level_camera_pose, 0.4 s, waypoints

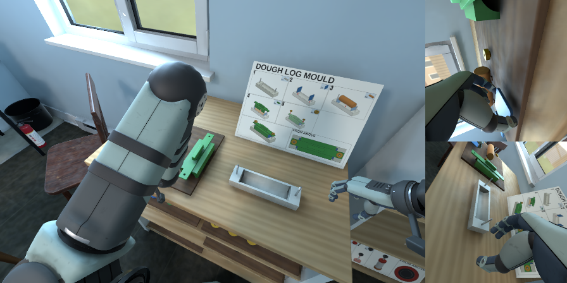R 320 442 197, 0 100 1, -56 -1 83, 44, tips 12 11 104, 20 67 105, 5 67 105, -9 34 56. L -235 552 398, -64 70 31, -42 2 -91, 33, tips 13 -7 104, 12 -69 105, 5 -37 56, -9 -34 50. Base. Head 24 47. Camera 1400, 0 73 68, 100 0 0
R580611299500600501444499583044t500500500i500500500m500500500r500500500 L441638349436570531458502409033t500500500i500500500m500500500r500500500 B500500500 E500500

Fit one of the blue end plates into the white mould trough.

Rr500501500 L442632351436571531458502409018t501488499i501512499m500500498r500499498
